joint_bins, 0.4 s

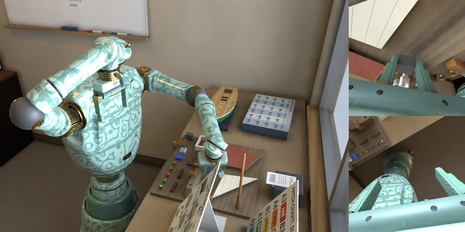R joints 149 47 -87 112 -97 144 -160, 304 -200 1278, 0 0 -100, 0 -100 0, 110. L joints 99 1 -107 53 -126 126 -49, 537 91 924, -23 35 -91, -83 -57 0, 35. Torso joints 303. Base. Camera 993 -873 1800, -48 72 -50, 84 55 -1

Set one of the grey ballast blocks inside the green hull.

127 128 128 128 128 128 128 255 150 181 158 199 124 126 138 59 129 128 128 128
